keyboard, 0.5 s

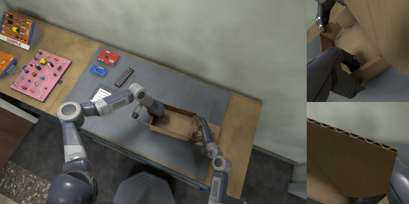R 203 1022 258, -63 68 37, 30 -22 93, 96, tips 15 -25 115, 22 118 117, 9 119 117, -14 121 112, -28 115 95. L 10 1038 343, -10 99 3, -94 -10 32, 9, tips 17 -30 123, 24 -55 122, 7 -55 120, -10 -44 55, -22 -42 51. Base. Camera 1949, 0 93 38, 100 0 0

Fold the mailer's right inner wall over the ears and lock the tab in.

R> a1 middle -4 -1 0 ring 1 -2 2 L> a1 r1 s1 z7 thumb -2 0 1 index 0 -9 4 middle -1 -8 5 ring 0 3 11 little 1 3 8 B 0 0 0.1
